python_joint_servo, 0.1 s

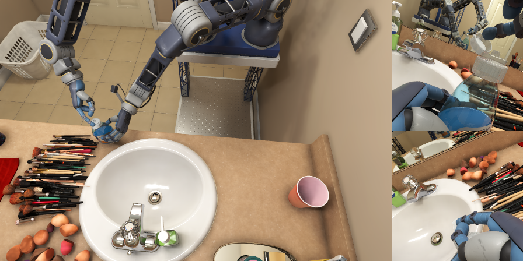R joints 48 48 -4 91 65 62 -35, 659 -420 192, 16 88 -46, 80 -39 -46, 0, tips 27 65 79, 25 92 102, 5 33 54, -9 32 49. L joints -48 77 16 72 36 -56 46, 682 -448 70, 43 -84 -33, -89 -45 -1, 33, tips 16 -16 104, 18 -62 105, 4 -62 105, -10 -61 102. Torso joints 599. Camera 1031 -72 778, -48 -4 -87, -9 100 0
right.servo_j([0.840, 0.834, -0.071, 1.591, 1.136, 1.084, -0.612])
right.gripper.move(0.000)
right.move_thumb(0.027, 0.065, 0.079)
right.move_index(0.025, 0.092, 0.102)
right.move_middle(0.005, 0.033, 0.054)
right.move_ring(-0.009, 0.032, 0.049)
left.servo_j([-0.829, 1.343, 0.282, 1.264, 0.631, -0.977, 0.796])
left.gripper.move(0.033)
left.move_thumb(0.016, -0.016, 0.104)
left.move_index(0.018, -0.062, 0.105)
left.move_middle(0.004, -0.062, 0.105)
left.move_ring(-0.010, -0.061, 0.102)
torso.move(0.599)

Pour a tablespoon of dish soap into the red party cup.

right.servo_j([0.866, 0.793, -0.085, 1.603, 1.109, 1.124, -0.602])
right.move_middle(0.005, 0.033, 0.053)
left.servo_j([-0.828, 1.351, 0.282, 1.262, 0.631, -0.971, 0.796])
left.gripper.move(0.018)
left.move_thumb(0.013, -0.058, 0.085)
left.move_index(0.016, -0.036, 0.096)
left.move_middle(0.004, -0.047, 0.100)
left.move_ring(-0.010, -0.055, 0.101)
